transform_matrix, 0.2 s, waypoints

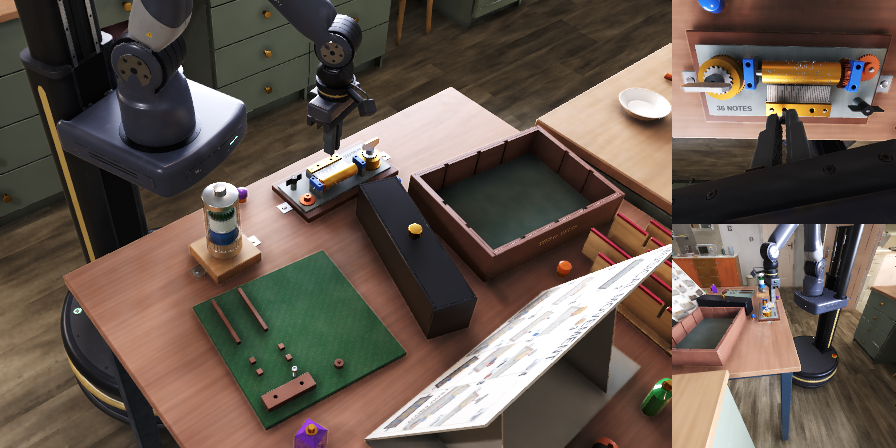R 410 91 913, 0 0 -100, -4 -100 0, 8. Base. Camera 885 -810 1745, -31 62 -72, 87 50 5
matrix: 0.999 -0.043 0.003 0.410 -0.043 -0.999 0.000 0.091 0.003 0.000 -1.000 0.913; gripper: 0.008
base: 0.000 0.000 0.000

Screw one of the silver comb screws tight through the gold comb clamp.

matrix: 0.999 -0.043 0.002 0.410 -0.043 -0.999 0.000 0.091 0.002 0.000 -1.000 0.907; gripper: 0.000
